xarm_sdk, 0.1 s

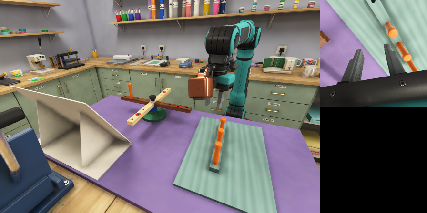R 742 -15 164, 0 0 -100, 22 98 0, 38. Camera 1284 119 440, -72 -51 -47, -56 83 -5
arm.set_servo_cartesian([742.2, -15.0, 164.2, -179.8, -0.1, 167.3])
arm.set_gripper_position(295)

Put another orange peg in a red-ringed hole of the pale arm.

arm.set_servo_cartesian([743.2, 28.3, 149.9, -179.8, -0.2, 168.4])
